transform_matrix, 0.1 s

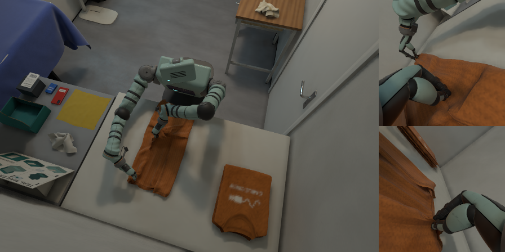R 772 -88 47, 23 25 -94, 39 86 33, 0, tips 13 29 106, 18 41 105, 3 41 107. L 478 -67 15, 9 -3 -100, -95 30 -10, 0, tips 11 -40 102, 18 -39 104, 3 -40 105. Base. Camera 936 275 1315, -40 -11 -91, -29 96 1
right matrix: -0.890 0.392 0.233 0.772 0.445 0.860 0.251 -0.088 -0.102 0.327 -0.939 0.047; gripper: 0.000; thumb: 0.013 0.029 0.106; index: 0.018 0.041 0.105; middle: 0.003 0.041 0.107
left matrix: -0.300 -0.949 0.094 0.478 -0.954 0.298 -0.031 -0.067 0.002 -0.099 -0.995 0.015; gripper: 0.000; thumb: 0.011 -0.040 0.102; index: 0.018 -0.039 0.104; middle: 0.003 -0.040 0.105
base: 0.000 0.000 0.000

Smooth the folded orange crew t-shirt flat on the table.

right matrix: -0.916 0.344 0.204 0.773 0.398 0.833 0.385 -0.085 -0.038 0.434 -0.900 0.054; thumb: 0.016 0.058 0.093; index: 0.016 0.024 0.096; middle: 0.004 0.031 0.101
left matrix: -0.300 -0.949 0.094 0.478 -0.954 0.298 -0.032 -0.067 0.002 -0.099 -0.995 0.014; thumb: 0.015 -0.057 0.093; index: 0.016 -0.026 0.098; middle: 0.005 -0.032 0.101
